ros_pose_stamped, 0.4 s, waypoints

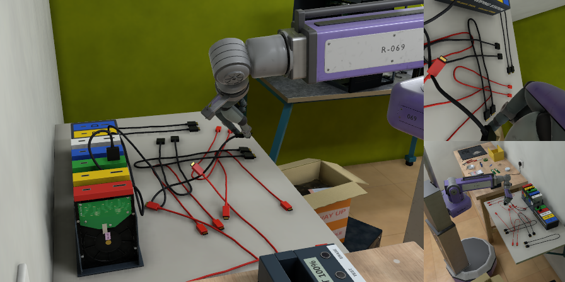R 396 -279 164, -53 16 -83, -4 -99 -16, 1, tips 13 34 121, 18 66 123, 7 33 70, -8 29 65, -17 31 57. Base. Camera 1006 476 604, -52 -74 -43, -82 57 2
pose: {position: {x: 0.3960, y: -0.2786, z: 0.1642}, orientation: {x: -0.957, y: -0.004, z: 0.276, w: 0.084}}
gripper: {position: 0.0007}
thumb: {thumb_x: 0.0134, thumb_y: 0.0336, thumb_z: 0.1213}
index: {index_x: 0.0178, index_y: 0.0659, index_z: 0.1230}
middle: {middle_x: 0.0067, middle_y: 0.0326, middle_z: 0.0704}
ring: {ring_x: -0.0076, ring_y: 0.0294, ring_z: 0.0648}
little: {little_x: -0.0168, little_y: 0.0307, little_z: 0.0573}
base: {forward: 0.0000, left: 0.0000, turn_left: 0.000}

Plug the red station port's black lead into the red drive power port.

pose: {position: {x: 0.4827, y: -0.2713, z: 0.2271}, orientation: {x: -0.970, y: -0.163, z: 0.141, w: 0.111}}
gripper: {position: 0.0000}
thumb: {thumb_x: 0.0196, thumb_y: 0.0644, thumb_z: 0.1054}
index: {index_x: 0.0214, index_y: 0.0320, index_z: 0.1099}
middle: {middle_x: 0.0067, middle_y: 0.0326, middle_z: 0.0702}
ring: {ring_x: -0.0082, ring_y: 0.0294, ring_z: 0.0632}
little: {little_x: -0.0163, little_y: 0.0308, little_z: 0.0586}
base: {forward: -0.0001, left: 0.0001, turn_left: 0.000}
